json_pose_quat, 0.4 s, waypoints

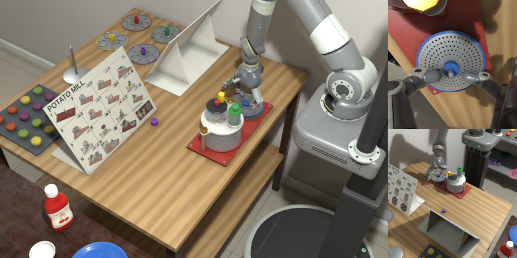R 458 -126 60, 2 -2 -100, 91 -41 2, 36, tips 0 -31 158, 30 113 167, 0 28 160, -30 111 168. Camera -149 1188 1373, 38 -58 -72, -84 -55 0
{"arm": {"position": [0.458, -0.126, 0.060], "rotation": [0.013, 0.841, 0.541, 0.003], "gripper": 0.036, "thumb": [0.000, -0.031, 0.158], "index": [0.030, 0.113, 0.167], "middle": [0.000, 0.028, 0.160], "ring": [-0.030, 0.111, 0.168]}}

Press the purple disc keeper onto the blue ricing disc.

{"arm": {"position": [0.458, -0.126, 0.081], "rotation": [0.012, 0.841, 0.541, 0.007], "gripper": 0.042, "thumb": [0.000, -0.034, 0.158], "index": [0.030, 0.124, 0.157], "middle": [0.000, 0.032, 0.160], "ring": [-0.030, 0.124, 0.157]}}
